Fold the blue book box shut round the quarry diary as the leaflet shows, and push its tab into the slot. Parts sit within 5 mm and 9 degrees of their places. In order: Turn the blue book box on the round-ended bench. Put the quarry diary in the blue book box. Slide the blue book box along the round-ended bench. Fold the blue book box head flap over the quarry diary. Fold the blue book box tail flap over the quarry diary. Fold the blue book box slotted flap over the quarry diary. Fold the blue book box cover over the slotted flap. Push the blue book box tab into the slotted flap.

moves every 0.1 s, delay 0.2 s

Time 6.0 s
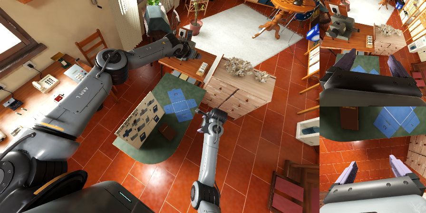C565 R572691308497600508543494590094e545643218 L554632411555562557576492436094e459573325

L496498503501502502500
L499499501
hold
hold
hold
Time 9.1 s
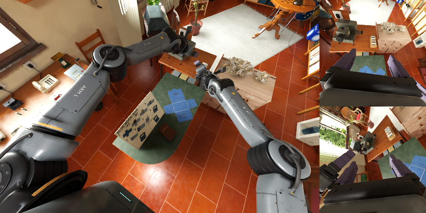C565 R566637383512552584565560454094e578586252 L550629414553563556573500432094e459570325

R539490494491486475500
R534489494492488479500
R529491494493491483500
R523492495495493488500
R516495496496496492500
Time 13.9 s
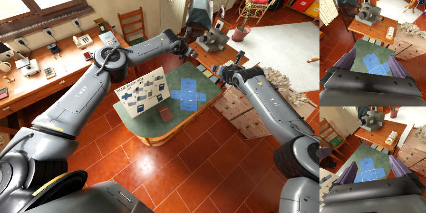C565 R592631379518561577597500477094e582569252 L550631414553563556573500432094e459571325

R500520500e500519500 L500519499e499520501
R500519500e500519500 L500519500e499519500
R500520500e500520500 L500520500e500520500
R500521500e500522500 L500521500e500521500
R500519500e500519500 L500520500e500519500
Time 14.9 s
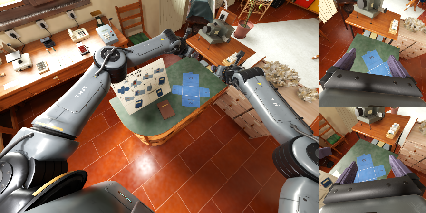C565 R592631379518561577597500477094e582570252 L550631414553563556573500432094e459572325

R500516500e500516500 L501516500e500517500
R500520499e500520500 L500520500e501519500
R500519500e500520500 L500519500e500519500
R501520500e500520500 L500519500e500520500
R500519501e500519500 L500519500e500519500
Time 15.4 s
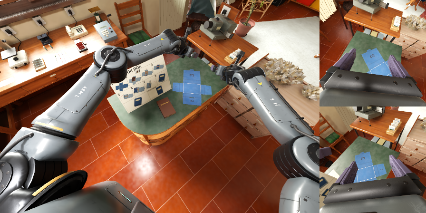C565 R592631379518561577597500477094e582571252 L550631414553563556573500432094e459573325

R500517500e500517500 L500518500e500517500
R500520500e500520500 L500520500e500520500
R500521500e500521500 L500520500e500521500
R500518499e500517500 L499518500e499517500
R500517500e500517500 L500517500e499517500
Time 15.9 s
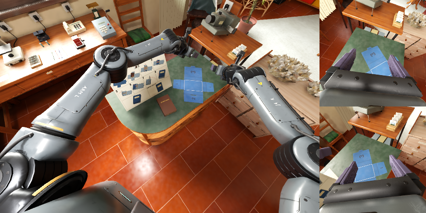C565 R592631379518561577597500477094e582571252 L550631414553563557573500432094e459573325

R500519500e500519501 L500519500e500519500
R500516500e500516500 L500516500e500516500
R500516500e501516501 L500516500e500516500
R500521500e500521500 L501521500e500521500
R500522500e500523500 L500522500e500523500
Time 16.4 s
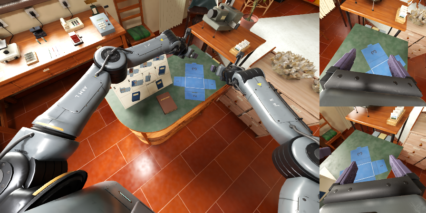C565 R592631379518561577597500477094e582570252 L550631414553563556573500432094e459572325

R500522500e500523500 L500523500e500523500
R500522500e500522500 L500522501e500522500
R500522500e500522500 L500522500e500522500
R500520500e500520500 L500520500e500520500
R500518500e500519500 L500518500e499519500
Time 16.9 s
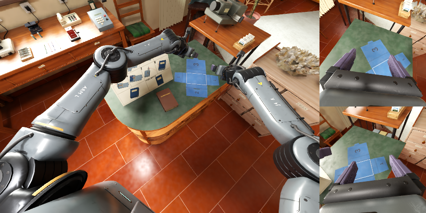C565 R592631379518561577597500477094e582569252 L550631414553563557573500432094e459571325

R500515500e501518499 L500514500e498517501
R500511500e501513499 L500511500e500513501
R500507500e500508500 L500508500e501509501
R500504501 L500505500
hold
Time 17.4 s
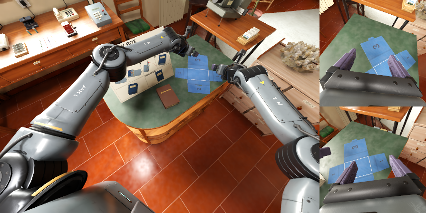C565 R593629379518561577597500477094e583569252 L550629414553563556573500432094e459571325

hold
hold
hold
R500502500 L501501500
R500506500e500507500 L500506500e500506500
R500514500e500515500 L500514500e500515500
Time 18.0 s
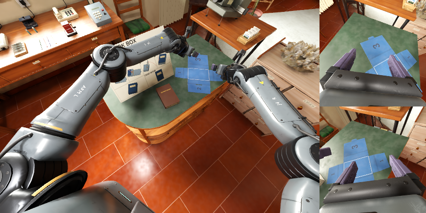C565 R592629379518561577597500477094e583569252 L550630414553563556573500432094e458571325

R500522499e500520500 L499522500e501520500
R499524499e499521500 L500524500e501521500
R500523500e500522500 L500523500e500522500
R500520500e500521500 L500521500e499521500
R500516500e501518500 L500516500e499518501
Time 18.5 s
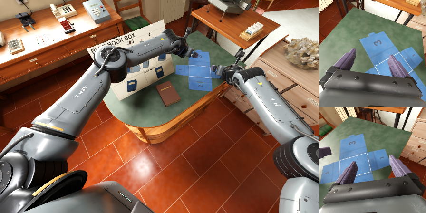C565 R592631379518561577597500477094e582569252 L550631414553563556573500432094e459571325

R500508500e501510500 L500508500e500511501
hold
hold
hold
hold
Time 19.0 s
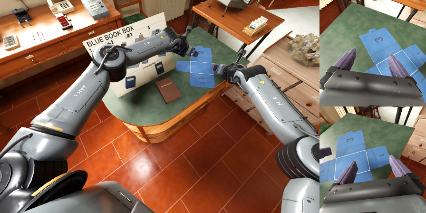C565 R592629379518561577597500477094e583568252 L550629414553563556573500432094e459570325

R499508500500500500460 L500507498500500500460
R498514500500500500460 L501514496500500500460
R498520499500499500460 L500520495500500500460
R498523499 L500523495
R498521500501500500460 L501520497500501500460
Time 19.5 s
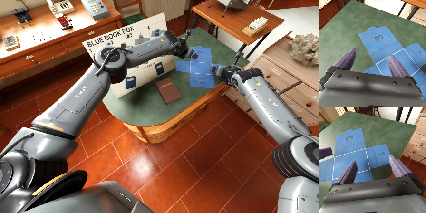C565 R592632379518561577597500477094e582570252 L550632413553563556573500432094e459572325

R499516500501500500460 L501516498500501500460
R500510500501500500460 L500510500500500500460
R500507500500500500460 L500508500500500500460
R500505501500500500460 L500506500
R500505500500500500460 L500504500
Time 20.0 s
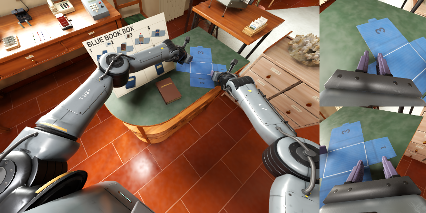C565 R591642378518560578598500478054e581576252 L551642412553563556573500431018e459577324

R499506499499500500464
L498504500
hold
hold
hold
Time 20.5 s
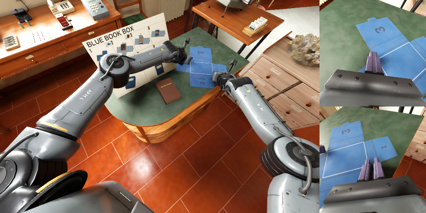C565 R591643379517560578598500478005e580577253 L551643412554563556572499431000e459578324

R502504497
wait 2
R502503497 L498503500
R502502497 L498502500
R500502495499499499500 L499501499
R498502491499498499500 L501501498500501501500
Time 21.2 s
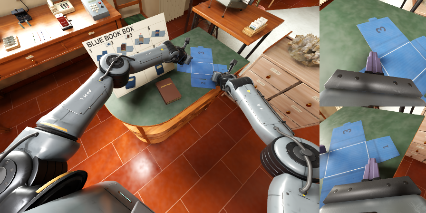C565 R591643379517560578598501478000e580577252 L551643412554563556572499431000e459578324

R495502486499497500500 L503501496500502501500
R494503483499495500500 L506501494500502500500
R492502479499493500500 L508501492500503500500
R490502476500493500500 L509501492499504500500
R489502475500493500500 L510502491499504500500
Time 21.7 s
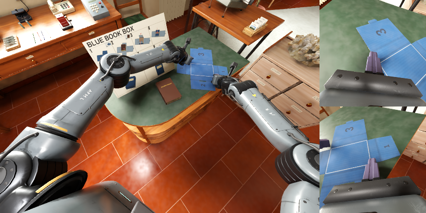C565 R589642374514560579599500483000e587575248 L552643411554563555571500430000e460578324

R487503476499492500500 L509501491500504500500
R486503477499492501500 L509501491500505499500
R485503477499492501500 L510501489499504499500
R484503477498491500500 L510502488499504500500
R483503478498491500500 L511501487500505500500
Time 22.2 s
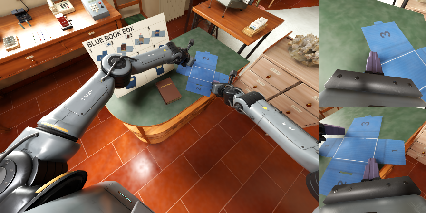C565 R583642362503559581600500496000e599572238 L557643407558563551565500424000e461578323

R483503479499491500500e509493489 L511501487500504500500
R481503479499491500500 L511501486500504500500
R480503480499491500500 L510501485500505500500
R478503482499491501500 L510501485499505500500
R477503483499490501500 L511501484499505500500
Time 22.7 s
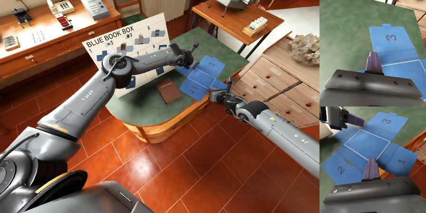C565 R573642349490560580599499513000e605568230 L563643400562564546559501419000e462577323

R477503483499490500500 L512501481500505499500
R479503485499491500500 L510501481500505500500
R480503489499491500500 L508501483499505500500
R484503492500493500500 L507501486499504500500
R489502494499495500500 L505500490
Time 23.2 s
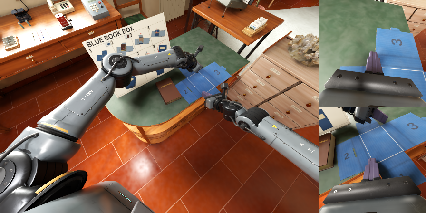C565 R563642341477560577596499529000e608567226 L568643392566563541552501415000e462577323

R493498495499497500500 L504497495
R497493497 L501491499
R499485500500499500500 L498484500
R499479502500497500500 L495479496500498500500
R498474504500494500500e499483500 L491475486500495500500
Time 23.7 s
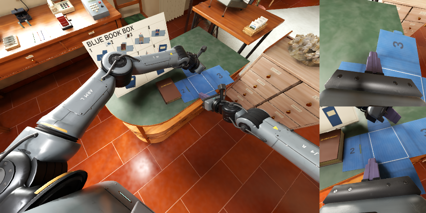C565 R558640338471560574593499536000e609566225 L571640388567564538549500413000e463575323

R497472505500492500500e498482501 L487473476500492499500
R496474507500490500500e496485504 L483475468501491499500
R495478507499489500500 L480480463501490500500
R495483508499488500500 L479485460500489500500e482486504
R496487509500488500500 L479489459500488500500
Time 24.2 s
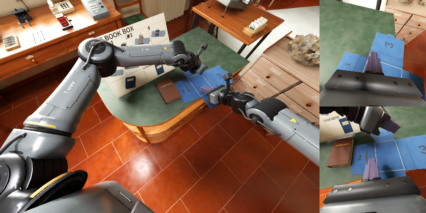C565 R556627340461560569587499549000e608558225 L564627376562563547560500420000e450567328

R496491508500488500500 L478492459500488500500
R495492508500488500500 L478495457500489500500
R495494509499488499500 L478497458500488500500
R495496509499488499500 L478498458500488500500e519497498
R495497508500488500500 L479499458501488500500e529488493
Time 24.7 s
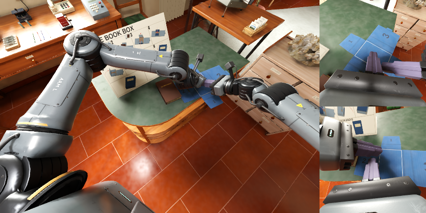C565 R554621345446561558573500568000e604555230 L552621352551562559576500434000e443562329

R496497511501489500500 L482499454500489499500e538475488
R496502508500490500500 L483500464500490499500e541464482
R497502505500491500500 L486501475500491500500e538456477
R498501502 L491501487500494501500e526469482
Le510487492
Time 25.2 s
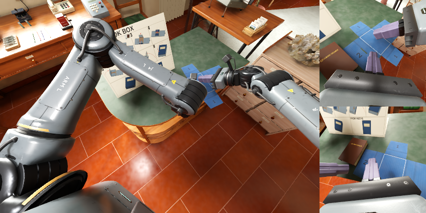C565 R551620349435562545556500583000e596555240 L541621331540560569587499451000e458552324

hold
hold
hold
hold
B502505502
B508516509
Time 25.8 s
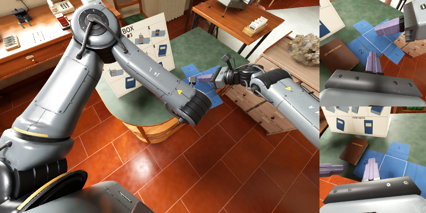C565 R551620350434562543554500584000e595556241 L540621329537561571589500454000e464544319

L498500502 B514529517
B518538523
B518539523
B514531518
B507516509
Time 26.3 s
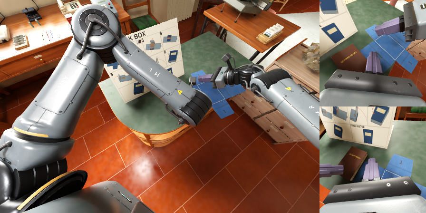C565 R551620350434562543554500584000e595556241 L540621329537561571589500454000e464544319

hold
hold
hold
hold
hold
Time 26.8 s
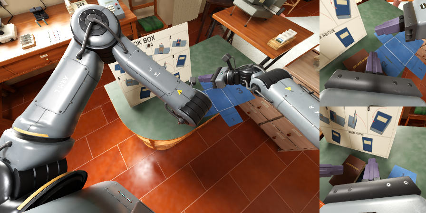C565 R551620349434562543555500584000e594556241 L540621329537561570589499454000e464544320

hold
hold
R503499496499501499500 L494503509499502501500e486495504
R504498491498501497500 L486506518498504502500e470491509
R505500484497502496500 L475510517496507503500e454495514
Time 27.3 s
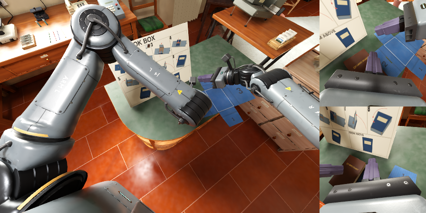C565 R551620349434562543555500584000e594556241 L540621329537561570589500454000e464544319

R506505477497502495500 L467512507495508503500
R505509473497502495500 L464508488495508503500
R502510473497502496500 L465504472496507502500
R501512477497502497500 L471502466497505502500e485493500
R500513482498501498500 L476503467497504502500e496492498
